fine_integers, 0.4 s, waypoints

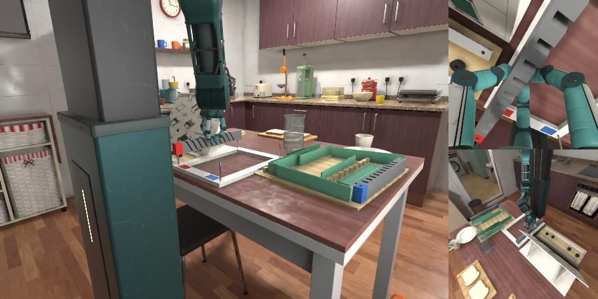R 384 356 92, 0 8 -100, 5 -100 -8, 21, tips 0 -26 152, 14 8 148, -13 8 149. Base. Camera -252 -448 322, 64 73 -26, 75 -66 -2
38411,35635,9187,-30628,-794,-80,2146,0,-2636,15211,1362,787,14840,-1299,750,14866,0,0,0

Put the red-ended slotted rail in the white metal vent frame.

38415,35620,8274,-30616,-787,-88,601,0,250,13630,930,-832,14256,-876,-863,14354,-1,0,1
